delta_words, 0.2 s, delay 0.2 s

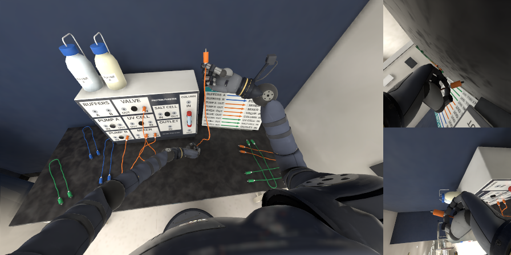R 34 191 398, -85 -50 -19, -41 38 83, 0, tips 17 35 107, 19 51 108, 7 44 65, -10 42 58, -22 41 53. L 39 715 422, 49 17 86, -75 -41 51, 0, tips 18 -36 106, 19 -52 108, 7 -44 63, -10 -41 57, -22 -41 51. Base. Head -16 52. Camera 763, 0 78 62, 100 0 0

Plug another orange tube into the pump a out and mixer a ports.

R down 2 near 1 tipnear 1 open 1t500504498i501495497m500500500r500500500l500500500 L up 3 tipaway 0t500496499i501504498m499499500r500498500l500500501 B500500500
